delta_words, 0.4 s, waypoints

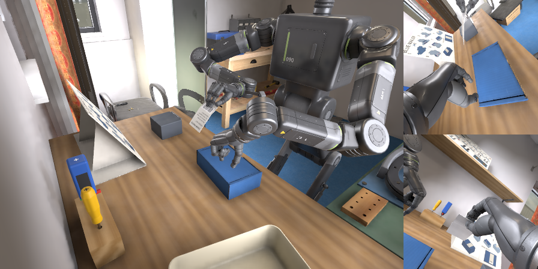R 35 335 779, -64 53 -55, -41 -85 -33, 0, tips 15 42 123, 23 53 125, 6 52 125, -10 42 56, -22 42 51. L 80 428 563, 0 100 0, 68 0 -73, 18, tips 15 -24 124, 15 -71 126, 7 -43 74, -10 -40 66, -21 -39 59. Base. Camera 553, 0 51 86, 100 0 0

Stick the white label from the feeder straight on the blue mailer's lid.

R right 40 near 74 tipnear 1 cw 1t501511495i498492497m499494497r500500500l500500500 L up 1 tipaway 0 open 1t500501500i500500500m500500500r500500499l499500500 B500500500
